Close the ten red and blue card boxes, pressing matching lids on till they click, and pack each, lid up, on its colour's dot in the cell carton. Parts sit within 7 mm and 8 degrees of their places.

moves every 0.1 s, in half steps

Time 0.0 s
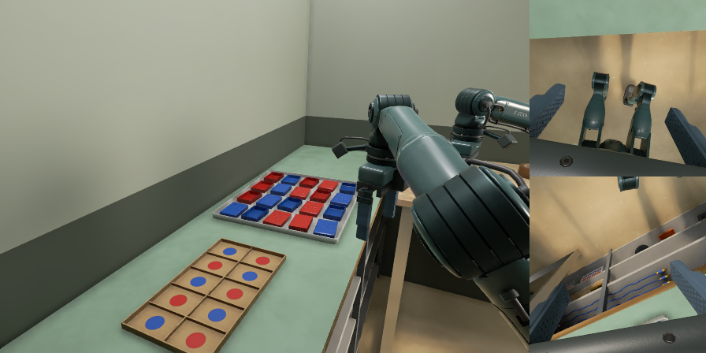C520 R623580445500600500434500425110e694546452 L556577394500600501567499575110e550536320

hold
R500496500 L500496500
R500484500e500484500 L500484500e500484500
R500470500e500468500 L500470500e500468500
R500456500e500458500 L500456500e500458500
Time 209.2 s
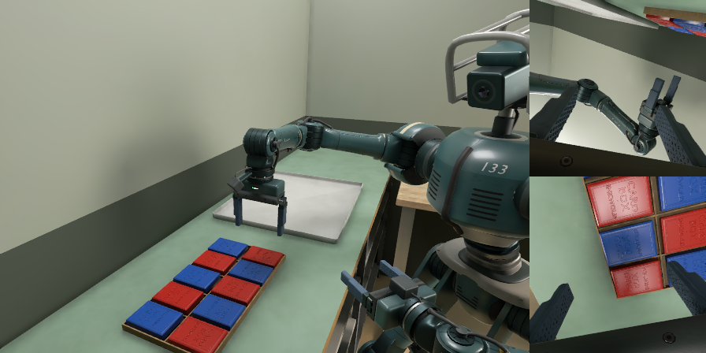C520 R500599434499600500409499542103e534556500 L551601394462500592408500462085e641597313

R583494586
R580502584
R575506579
R563508566
R551510554
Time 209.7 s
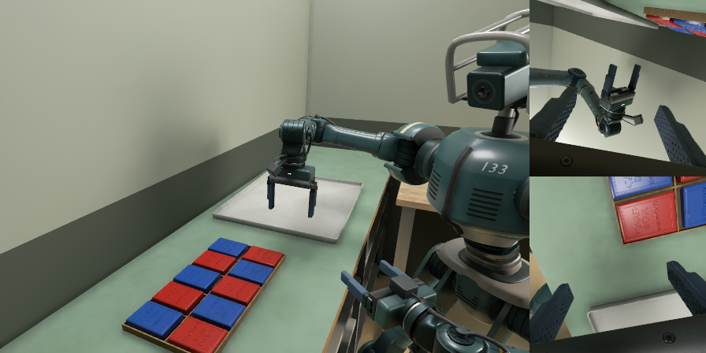C520 R519599454498600500409498542103e542558525 L551601394462500592408500462085e641597313

R539508540
R527506528
R515504514
R506502506
hold
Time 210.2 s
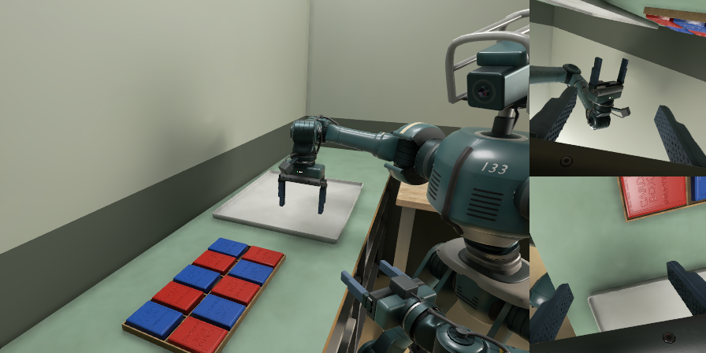C520 R527600462499600500409499542103e546559533 L551601394462500592408500462085e641597313

hold
hold
hold
hold
hold
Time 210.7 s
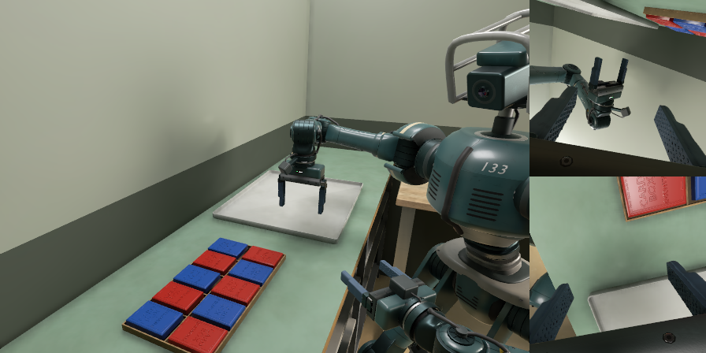C520 R527600462499600501409499542103e546559533 L551601394462500592408500462085e641597313

hold
hold
hold
hold
hold
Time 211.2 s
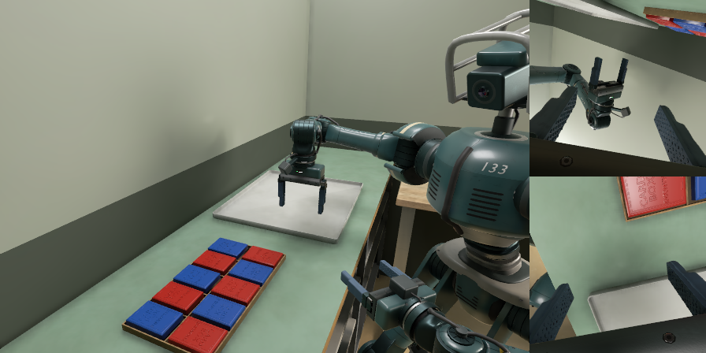C520 R527600462499600501409499542103e546559533 L551601394462500592408500462085e641597313

done
